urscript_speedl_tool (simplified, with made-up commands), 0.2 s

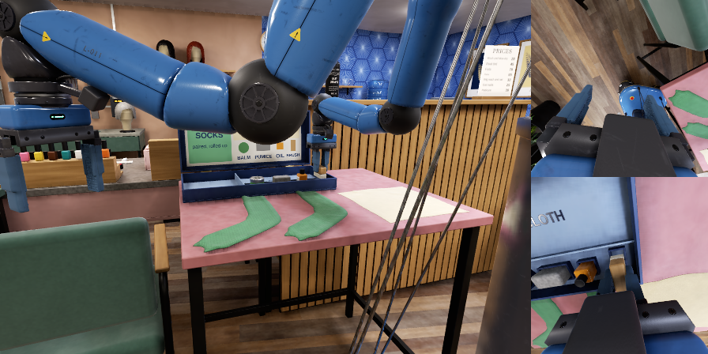R 198 236 1063, 0 100 0, 96 0 28, 23. L -298 128 418, 0 100 0, 47 0 88, 94. Base. Camera 309, 0 25 97, 100 0 0

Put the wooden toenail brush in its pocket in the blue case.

right: speedl(in_tool([0.002, 0.002, 0.056, 0.00, 0.00, 0.00]), a=5)
right: rq_move(209)
left: speedl(in_tool([0.001, -0.001, 0.000, 0.00, 0.00, 0.00]), a=5)
left: rq_move(109)
set_base([0.000, 0.000, 0.00])
